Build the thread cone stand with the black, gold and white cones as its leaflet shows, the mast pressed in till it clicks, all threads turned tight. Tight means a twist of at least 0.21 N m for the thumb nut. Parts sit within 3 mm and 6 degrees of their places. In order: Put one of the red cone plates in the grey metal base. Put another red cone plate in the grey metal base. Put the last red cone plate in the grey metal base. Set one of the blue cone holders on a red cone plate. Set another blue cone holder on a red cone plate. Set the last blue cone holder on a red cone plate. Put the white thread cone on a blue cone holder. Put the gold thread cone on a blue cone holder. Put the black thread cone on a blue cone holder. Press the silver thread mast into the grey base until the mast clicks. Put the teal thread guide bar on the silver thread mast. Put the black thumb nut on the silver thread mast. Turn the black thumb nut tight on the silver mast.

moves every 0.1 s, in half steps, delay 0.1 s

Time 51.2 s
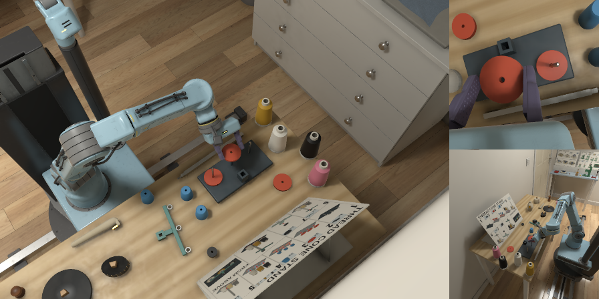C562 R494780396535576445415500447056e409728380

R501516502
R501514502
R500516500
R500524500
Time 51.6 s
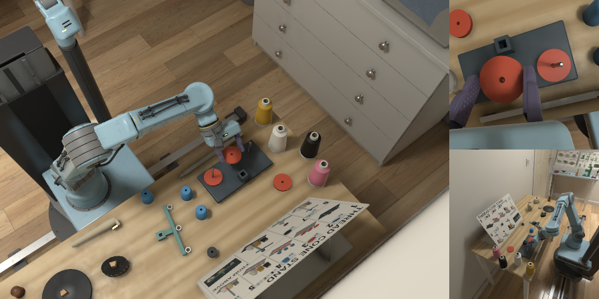C562 R494784397535576445415500447056e410729379

R500532500
R500540500e516514485
R500544500
R500544500
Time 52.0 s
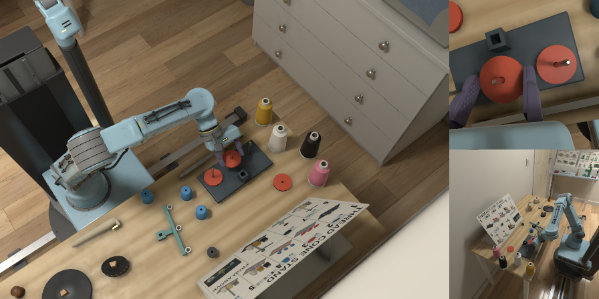C562 R494792397535576445415500447056e413731377

R500540500
R499530498
R500520500500500500510
R500510500500500500507
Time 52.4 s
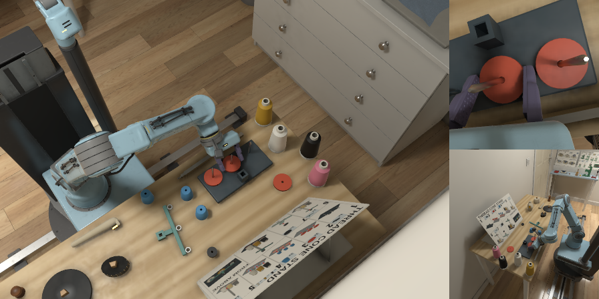C562 R494799397535576445415500447057e416733376

hold
hold
hold
hold
R494486494
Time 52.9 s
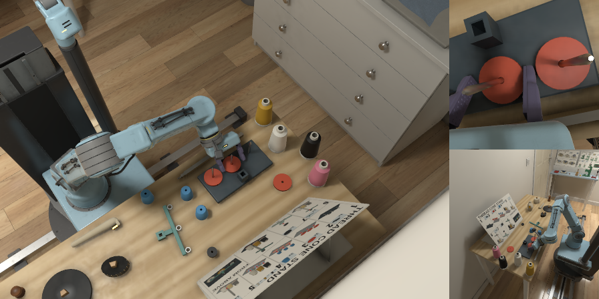C562 R494800397535576445415500447064e417734376

R491468486500498500500
R505452471e472488489
R526448455500496500508e483496485
R549450450500496500500e501506487
